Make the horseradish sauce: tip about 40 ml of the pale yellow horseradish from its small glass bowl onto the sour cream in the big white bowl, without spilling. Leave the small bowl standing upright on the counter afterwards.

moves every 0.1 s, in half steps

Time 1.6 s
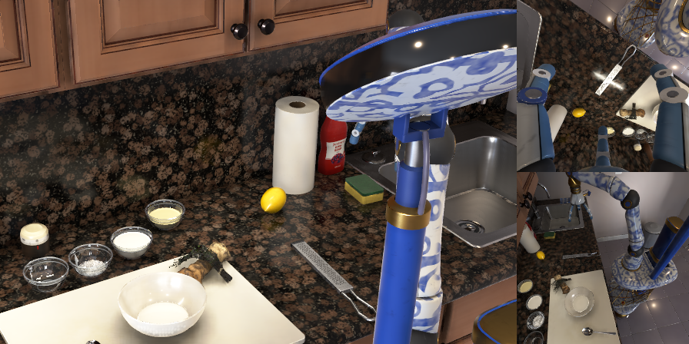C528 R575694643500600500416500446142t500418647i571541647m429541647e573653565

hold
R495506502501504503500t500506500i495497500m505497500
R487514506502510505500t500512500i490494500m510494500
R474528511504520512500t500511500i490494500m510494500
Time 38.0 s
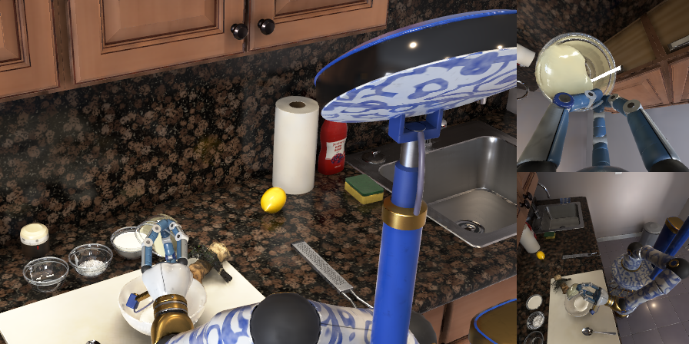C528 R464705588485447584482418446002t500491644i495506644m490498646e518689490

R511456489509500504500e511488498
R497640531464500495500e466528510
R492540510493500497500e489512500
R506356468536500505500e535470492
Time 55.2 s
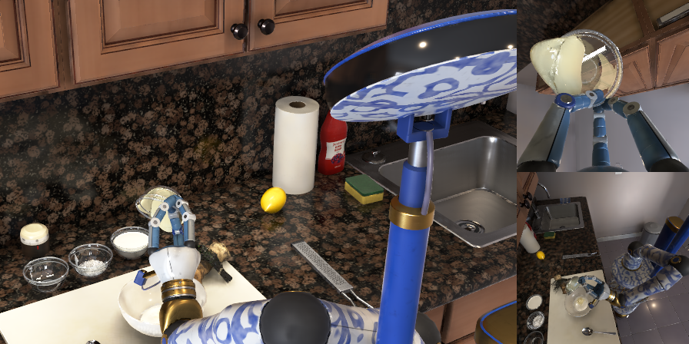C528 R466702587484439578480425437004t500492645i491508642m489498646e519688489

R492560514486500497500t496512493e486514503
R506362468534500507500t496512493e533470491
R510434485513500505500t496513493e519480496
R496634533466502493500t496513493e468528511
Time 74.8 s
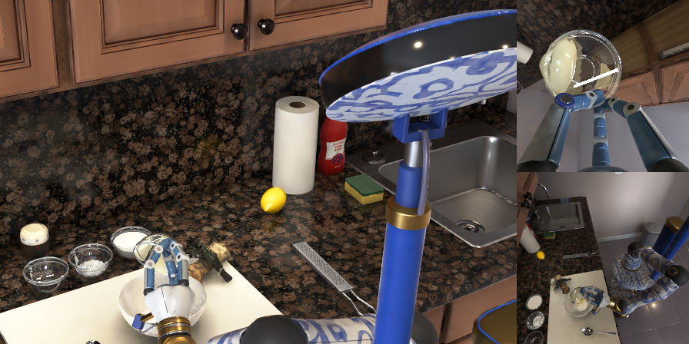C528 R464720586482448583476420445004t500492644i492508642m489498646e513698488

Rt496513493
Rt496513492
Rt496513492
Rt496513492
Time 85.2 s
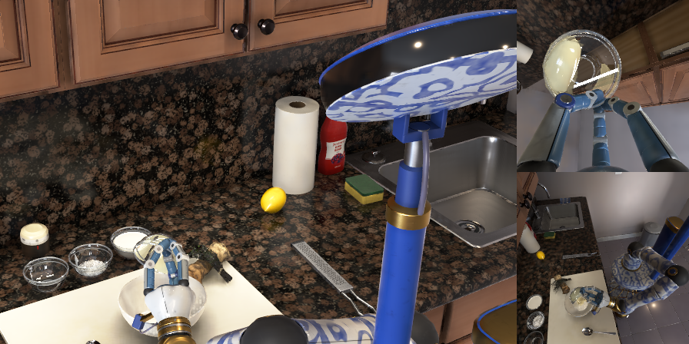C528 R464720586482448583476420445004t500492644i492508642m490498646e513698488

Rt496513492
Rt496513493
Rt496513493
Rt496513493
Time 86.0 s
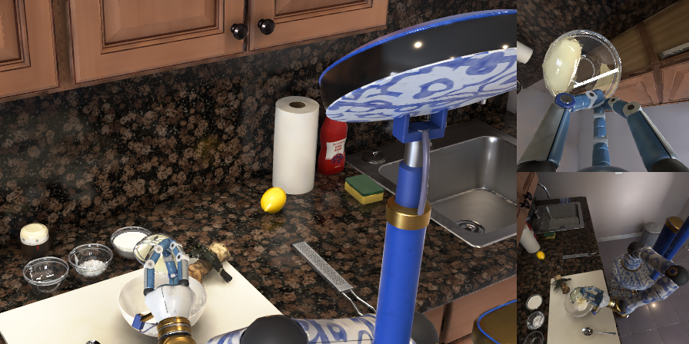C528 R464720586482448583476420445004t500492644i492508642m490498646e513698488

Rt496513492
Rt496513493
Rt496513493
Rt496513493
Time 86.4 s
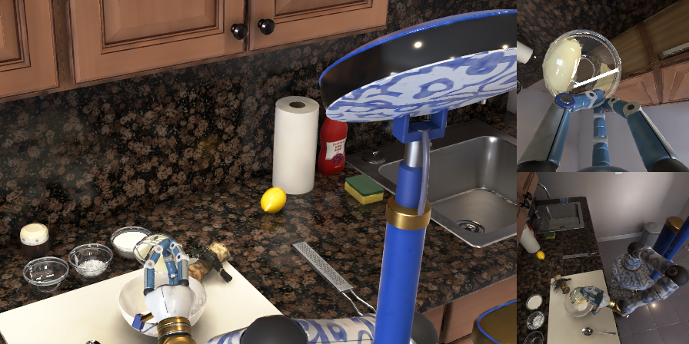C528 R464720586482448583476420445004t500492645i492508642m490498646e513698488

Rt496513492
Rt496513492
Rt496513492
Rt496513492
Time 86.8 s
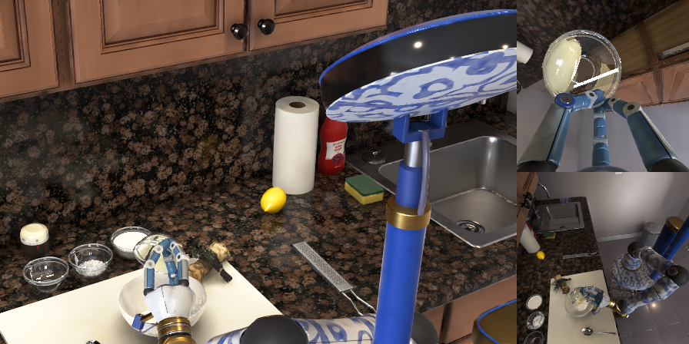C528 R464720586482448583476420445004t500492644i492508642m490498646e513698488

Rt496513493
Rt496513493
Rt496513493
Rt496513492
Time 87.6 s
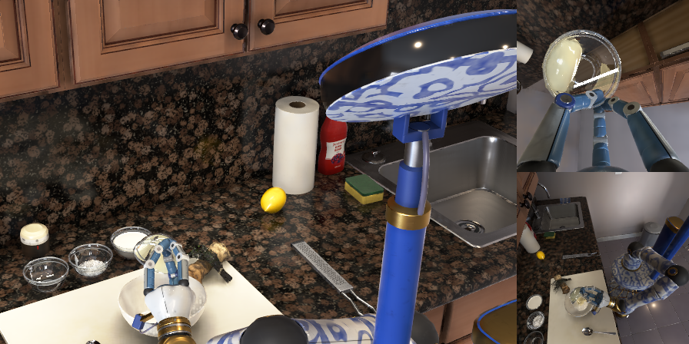C528 R464720586482448583476420445004t500492644i492508642m490498646e513698488

Rt496513493
Rt496513493
Rt496513492
Rt496513492
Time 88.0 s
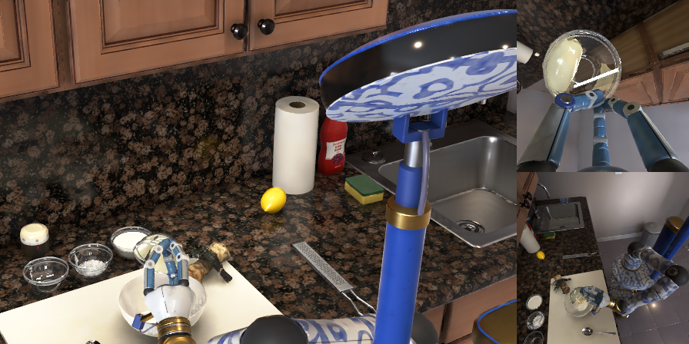C528 R464720586482448583476420445004t500492644i492508642m490498646e513698488

Rt496513492
Rt496513492
Rt496513492
Rt496513493
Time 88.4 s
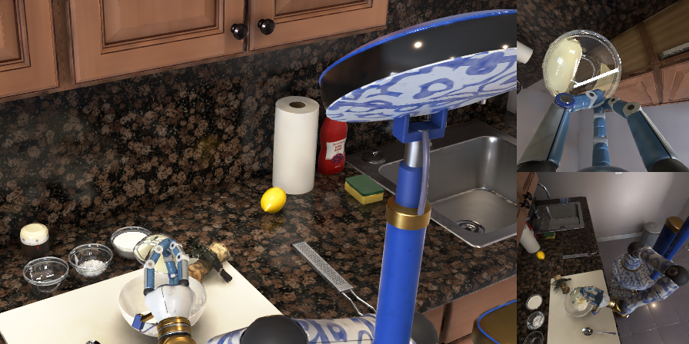C528 R464720586482448583476420445004t500492644i492508642m490498646e513698488

Rt496513493
Rt496513493
Rt496513492
Rt496513492
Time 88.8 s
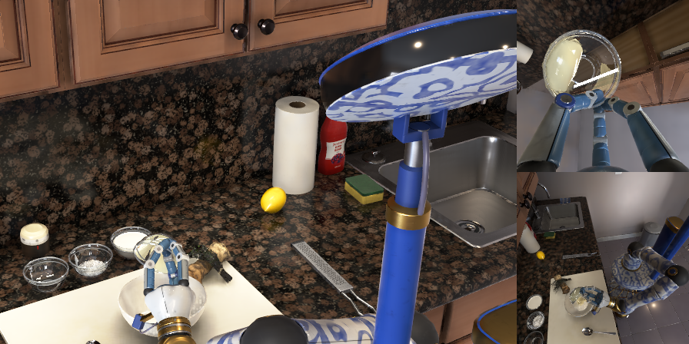C528 R464720586482448583476420445004t500492644i492508642m490498646e513698488

Rt496513492
Rt496513492
Rt496513492
Rt496513493
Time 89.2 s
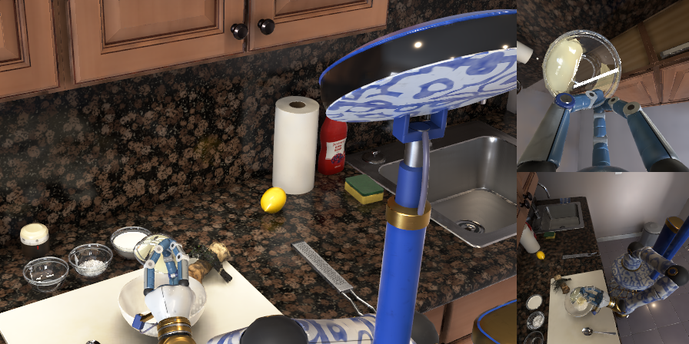C528 R464720586482448583476420445004t500492644i492508642m490498646e513698488

Rt496513493
Rt496513493
Rt496513492
Rt496513492
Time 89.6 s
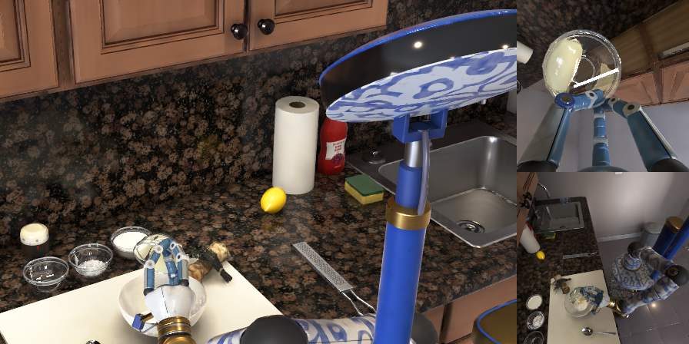C528 R464720586482448583476420445004t500492644i492508642m490498646e513698488

Rt496513492
Rt496513492
Rt496513493
Rt496513493
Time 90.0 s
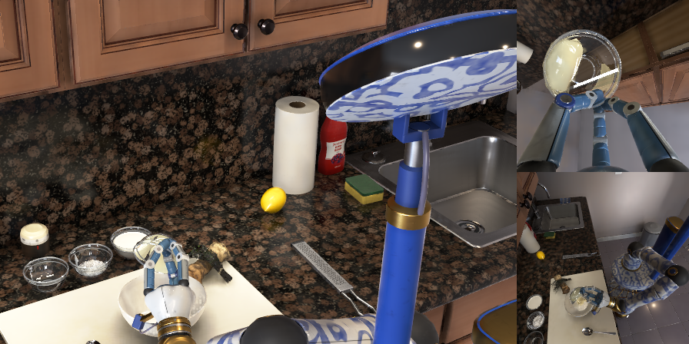C528 R464720586482448583476420445004t500492644i492508642m490498646e513698488

Rt496513493
Rt496513492
Rt496513492
Rt496513492
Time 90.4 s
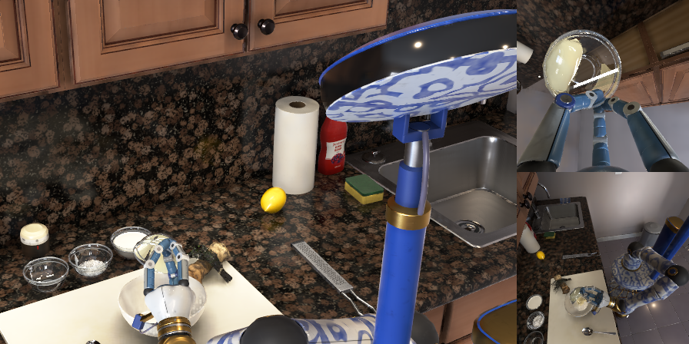C528 R464720586482448583476420445004t500492644i492508642m490498646e513698488

Rt496513492
Rt496513493
Rt496513493
Rt496513493
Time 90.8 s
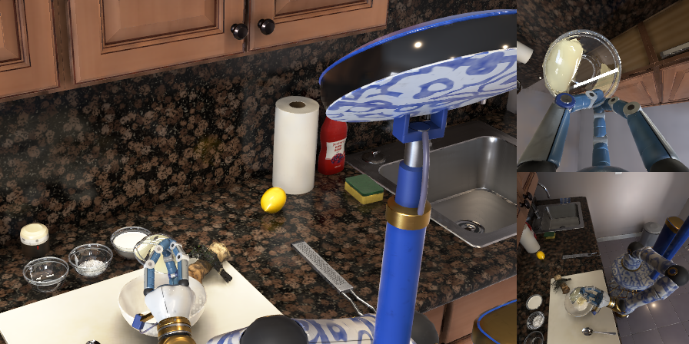C528 R464720586482448583476420445004t500492645i492508642m490498646e513698488

Rt496513492
Rt496513492
Rt496513492
Rt496513492
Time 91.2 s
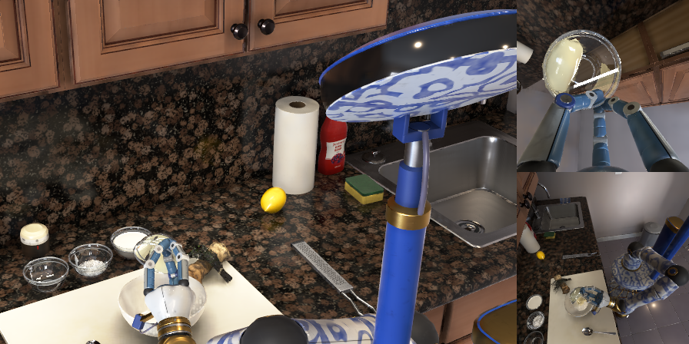C528 R464720586482448583476420445004t500492644i491508642m489498646e513698488

Rt496513492
Rt496513493
Rt496513493
Rt496513493
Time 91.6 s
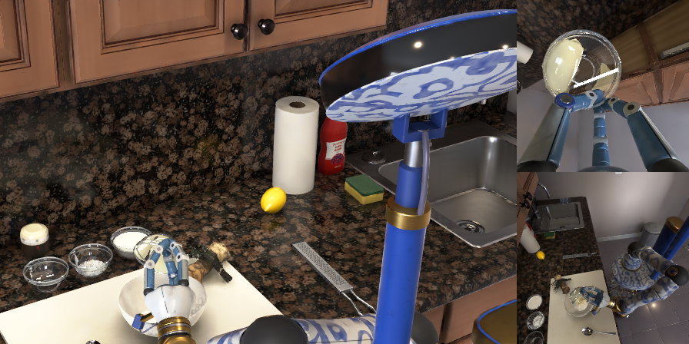C528 R464720586482448583476420445004t500492645i492508642m490498646e513698488

Rt496513492
Rt496513492
Rt496513492
Rt496513492
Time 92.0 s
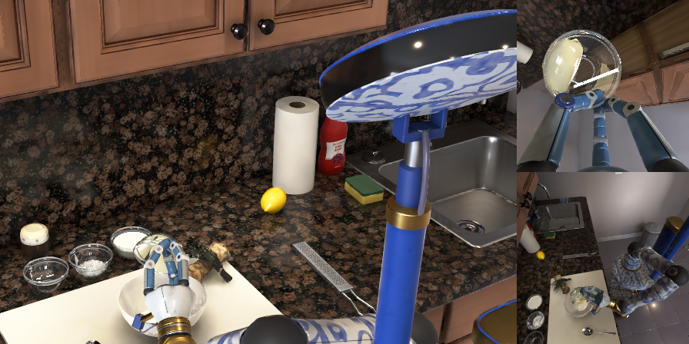C528 R464720586482448583476420445004t500492644i492508642m490498646e513698488

Rt496513493
Rt496513493
Rt496513493
Rt496513492
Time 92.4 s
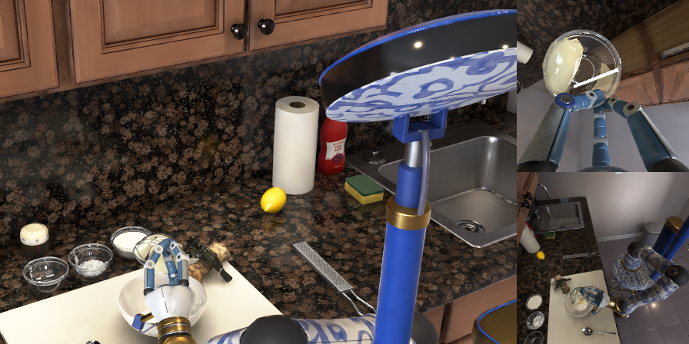C528 R464720586482448583476420445004t500492645i492508642m490498646e513698488

Rt496513492
Rt496513492
Rt496513492
Rt496513492
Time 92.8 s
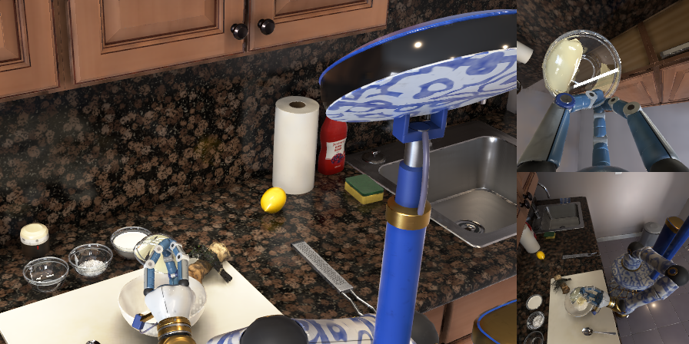C528 R464720586482448583476420445004t500492644i492508642m490498646e513698488

Rt496513493
Rt496513493
Rt496513493
Rt496513492
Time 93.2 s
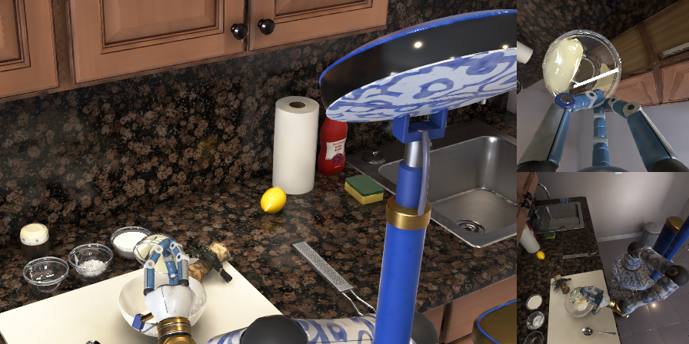C528 R464720586482448583476420445004t500492645i492508642m490498646e513698488

Rt496513492
Rt496513492
Rt496513492
Rt496513493
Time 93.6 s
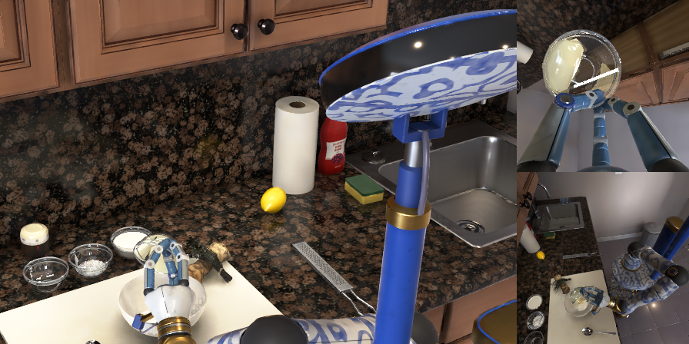C528 R464720586482448583476420445004t500492644i492508642m490498646e513698488

Rt496513493
Rt496513493
Rt496513492
Rt496513492
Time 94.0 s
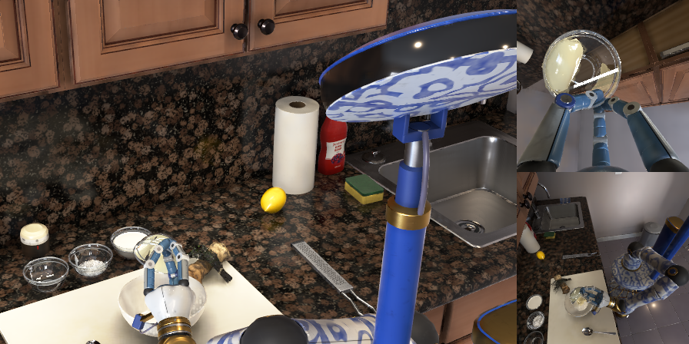C528 R464720586482448583476420445004t500492644i492508642m490498646e513698488

Rt496513492
Rt496513492
Rt496513493
Rt496513493
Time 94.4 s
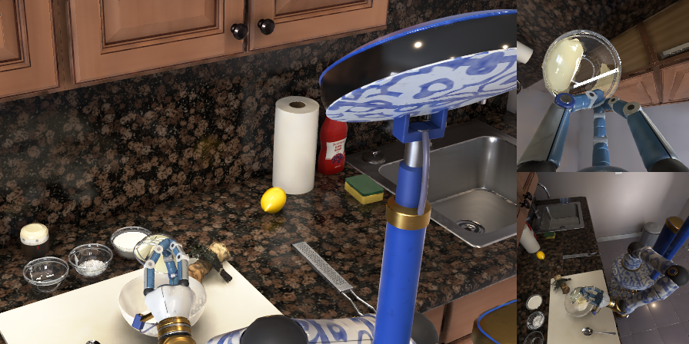C528 R464720586482448583476420445004t500492644i492508642m490498646e513698488

Rt496513492
Rt496513492
Rt496513492
Rt496513492
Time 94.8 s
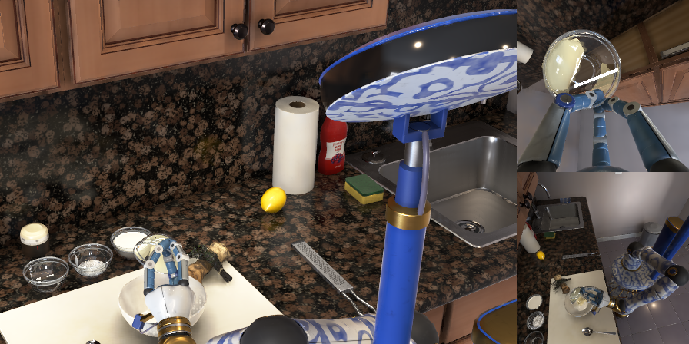C528 R464720586482448583476420445004t500492644i492508642m490498646e513698488

Rt496513493
Rt496513493
Rt496513493
Rt496513492
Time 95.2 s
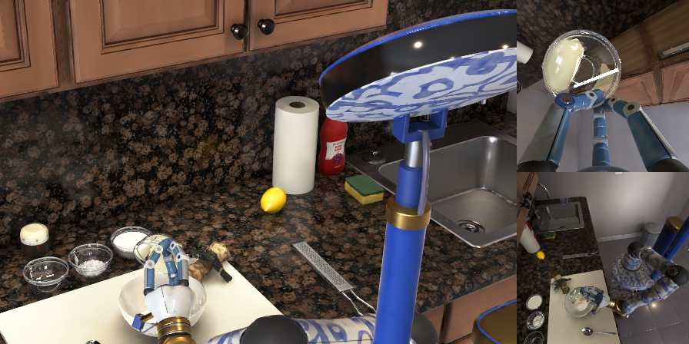C528 R464720586482448583476420445004t500492645i492508642m490498646e513698488

Rt496513492
Rt496513492
Rt496513492
Rt496513493
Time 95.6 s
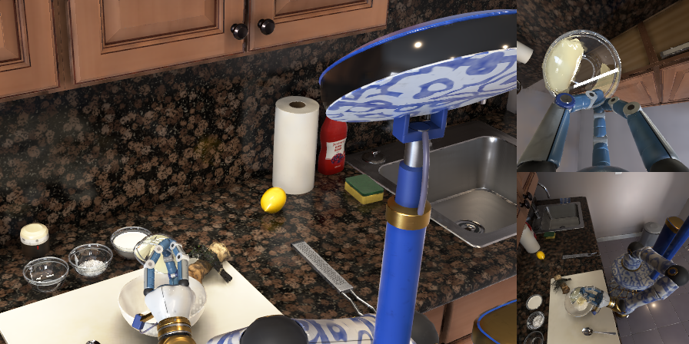C528 R464720586482448583476420445004t500492644i492508642m490498646e513698488

Rt496513493
Rt496513493
Rt496513492
Rt496513492
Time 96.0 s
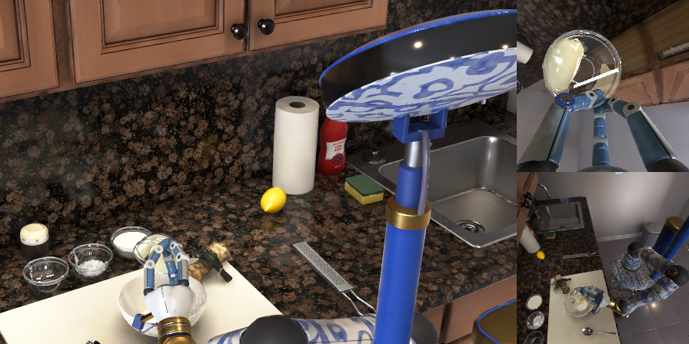C528 R464720586482448583476420445004t500492644i492508642m490498646e513698488

Rt496513492
Rt496513492
Rt496513493
Rt496513493
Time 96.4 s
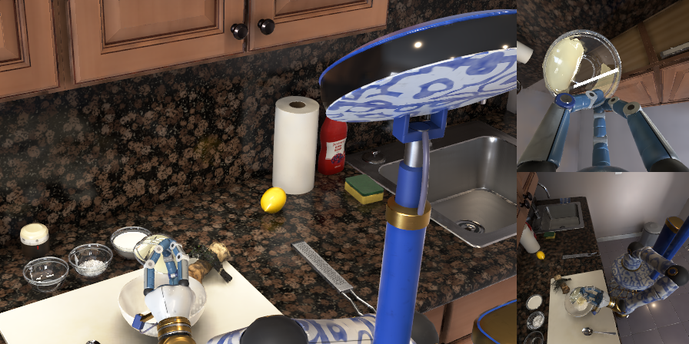C528 R464720586482448583476420445004t500492644i492508642m490498646e513698488

Rt496513493
Rt496513492
Rt496513492
Rt496513492
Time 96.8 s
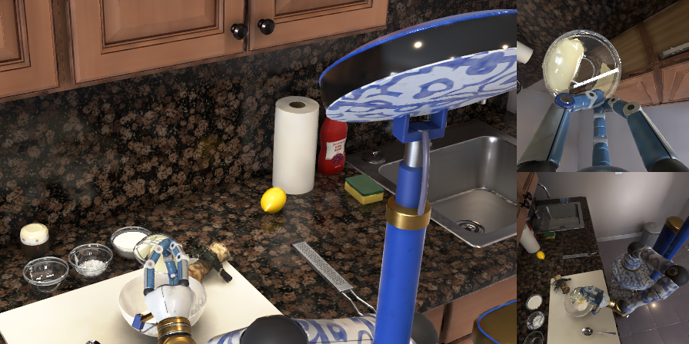C528 R464720586482448583476420445004t500492644i492508642m490498646e513698488

Rt496513492
Rt496513493
Rt496513493
Rt496513493
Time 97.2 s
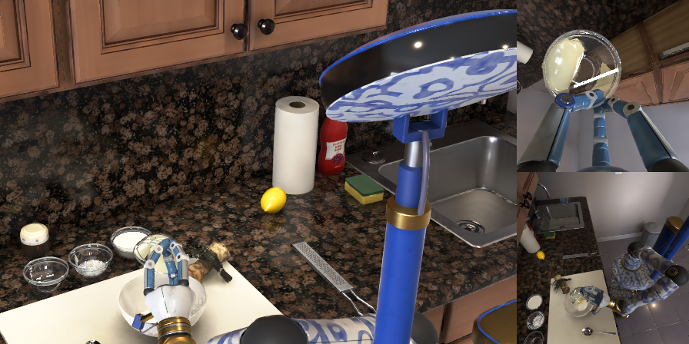C528 R464720586482448583476420445004t500492645i492508642m490498646e513698488

Rt496513492
Rt496513492
Rt496513492
Rt496513492
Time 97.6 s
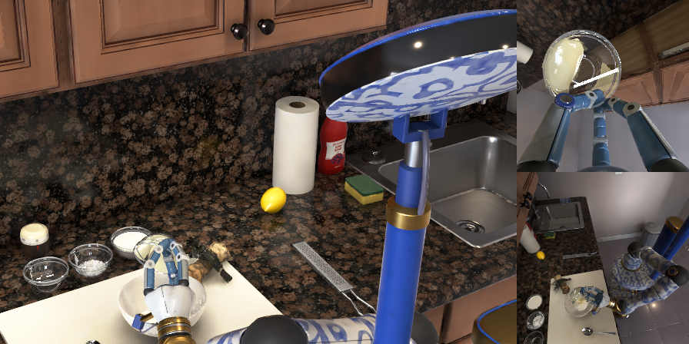C528 R464720586482448583476420445004t500492644i492508642m490498646e513698488

Rt496513492
Rt496513493
Rt496513493
Rt496513493
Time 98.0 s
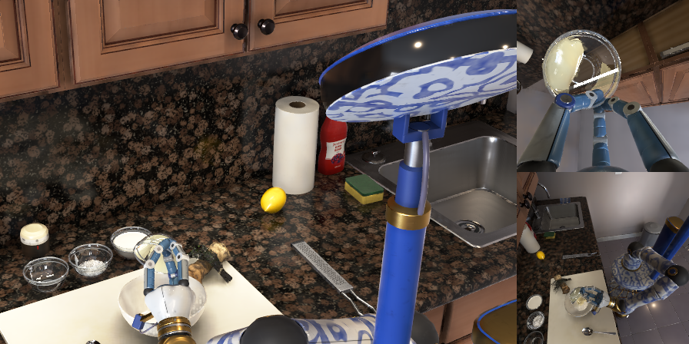C528 R464720586482448583476420445004t500492645i492508642m490498646e513698488

Rt496513492
Rt496513492
Rt496513492
Rt496513492
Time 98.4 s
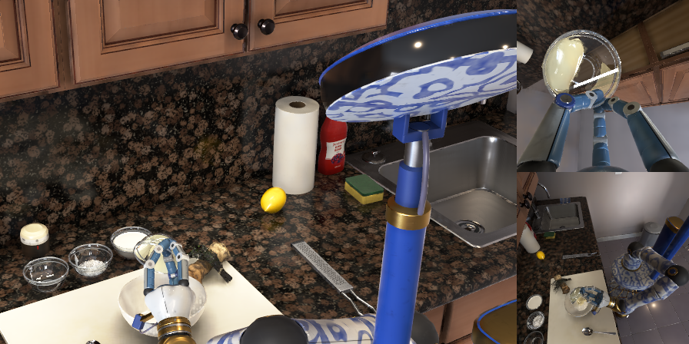C528 R464720586482448583476420445004t500492644i492508642m490498646e513698488

Rt496513493
Rt496513493
Rt496513493
Rt496513492
